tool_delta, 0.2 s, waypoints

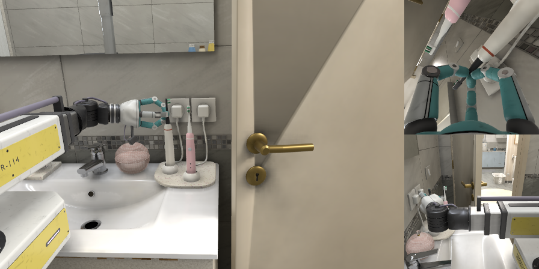R -115 223 948, 95 10 28, -30 15 94, 1, tips 0 -14 132, 5 5 132, -5 2 132. Camera 432, -1 30 95, 100 3 0

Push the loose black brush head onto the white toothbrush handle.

R502500500500500500499t500499500i499500500m500500501
